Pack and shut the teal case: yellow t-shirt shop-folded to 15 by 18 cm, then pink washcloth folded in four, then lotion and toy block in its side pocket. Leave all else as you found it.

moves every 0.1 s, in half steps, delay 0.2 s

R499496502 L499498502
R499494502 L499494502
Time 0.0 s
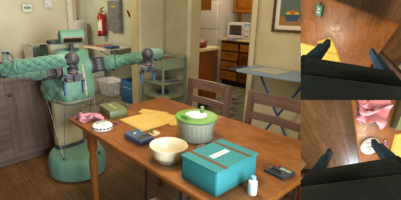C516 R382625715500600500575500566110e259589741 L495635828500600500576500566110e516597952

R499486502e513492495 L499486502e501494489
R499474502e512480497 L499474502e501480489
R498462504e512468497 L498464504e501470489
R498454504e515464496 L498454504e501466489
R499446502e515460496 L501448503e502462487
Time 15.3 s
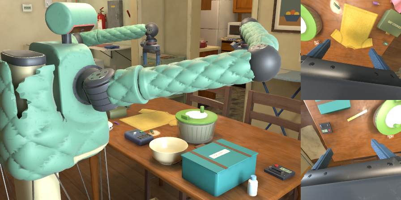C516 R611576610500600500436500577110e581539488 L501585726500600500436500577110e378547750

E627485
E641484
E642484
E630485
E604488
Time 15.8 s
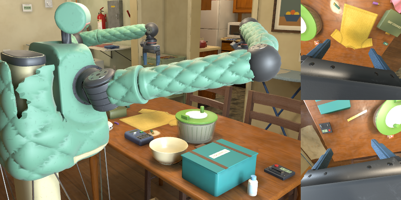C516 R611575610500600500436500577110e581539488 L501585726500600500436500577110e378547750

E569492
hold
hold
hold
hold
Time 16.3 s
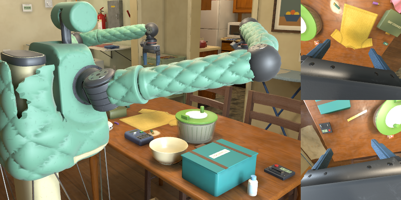C516 R611575610500600500436500577110e581539488 L501585726500600500436500577110e378547750

hold
hold
R495506488500506500500
R492516472500514500497
R488528454500522500500
R487536443500528500500
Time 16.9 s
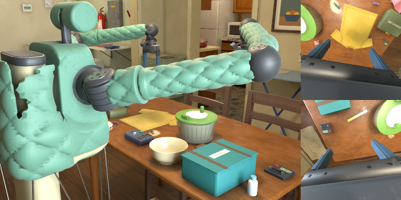C516 R610577607500600500440500580110e580540485 L501585726500600500437500577110e378547750

R487542437500532500500
R487542437500534500497
R486540439500532500500
R486542439500532500500
R486540442500532500500e483518458
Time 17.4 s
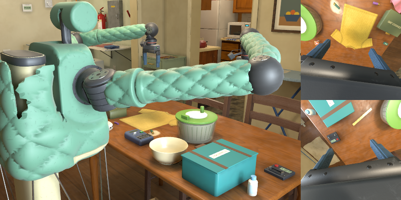C516 R607588592500600500465500594104e576548469 L501584726500600500436500577110e378547750

R484540440500532500496
R486538439500532500500
R486540439500532500500
R486542439500532500500
R486540442500532500496
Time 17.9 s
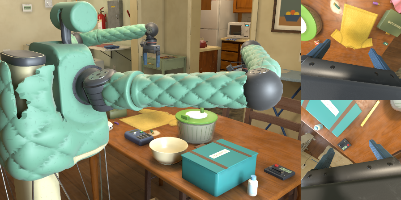C516 R604600576500600500494500600100e569554454 L501584726500600500436500577110e378547750

R484540440499532502500
R484540440500532500500
R486540442500532500500
R486540439500532500497
R486540439500532500500
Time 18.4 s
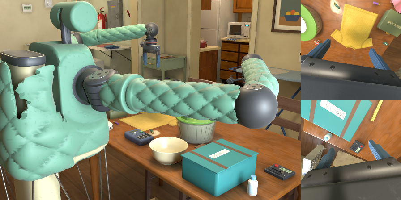C516 R601612560500600500523500597096e560562440 L501585726500600500436500577110e378547750

R486540439500532500500
R486540442500532500500
R486540442500532500496
R484540440500532500500
R486540439500532500500
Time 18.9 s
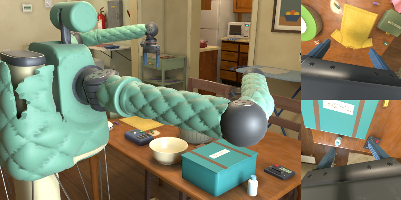C516 R598622546500600500548500588089e552567429 L501584726500600500436500577110e378547750

R486542439500532500500
R487540440500530500497
R486536445500528500500
R487530453498526499500e471516481
R490522465498520499500
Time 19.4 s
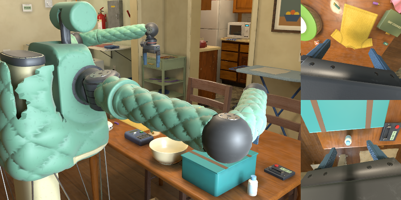C516 R595635529500600501572500569086e537572416 L501584726500600500436500577110e378547750

R493514476500512500500
R496508486500506500500
hold
hold
hold
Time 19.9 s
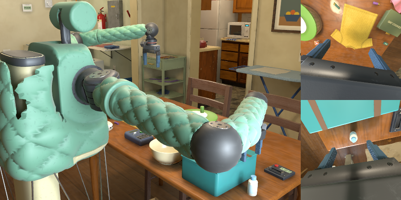C516 R594639523500600500579500561086e532575413 L501585726500600500436500577110e378547750

hold
R496494499
R496492499
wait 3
R503508500500500500496
R508524496500500500489
